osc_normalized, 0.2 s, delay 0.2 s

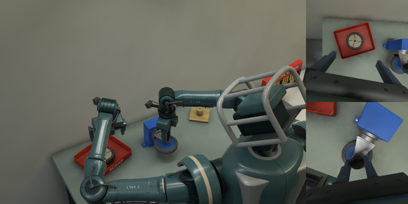R 478 136 118, 0 0 -100, 74 -68 0, 34. L 491 380 204, 33 -2 -94, -5 -100 0, 110. Base. Camera -751 670 1428, 71 -28 -64, -37 -93 -1

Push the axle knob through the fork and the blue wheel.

[0.000, 0.000, 0.000, -0.003, 0.003, -0.056, 0.57, 0.000, 0.000, 0.000, 0.000, 0.000, 0.000, -1.00, 0.000, 0.000, 0.000]
